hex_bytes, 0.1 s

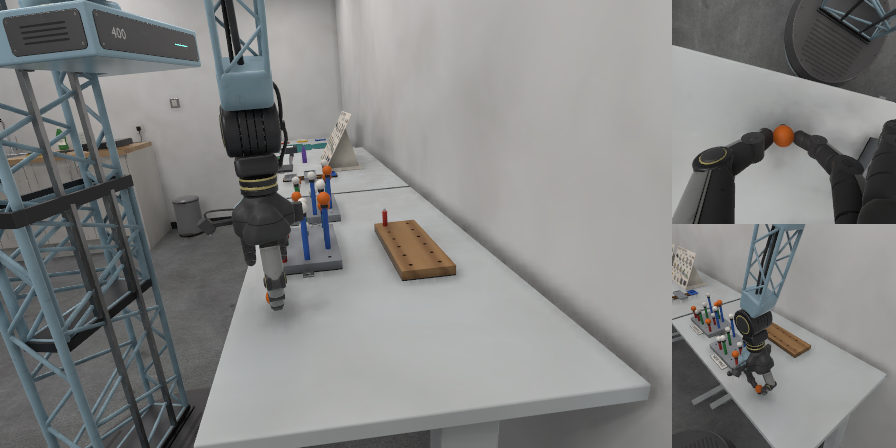R -134 318 603, 0 100 1, -27 -1 96, 24, tips 0 -25 176, 30 124 158, 0 22 178, -30 124 158. Camera 364, -3 32 95, 100 8 0

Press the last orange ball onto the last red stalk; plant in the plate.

7F180E6F68007FF7E9F428008187F28007E481B8007E47F38007E481B
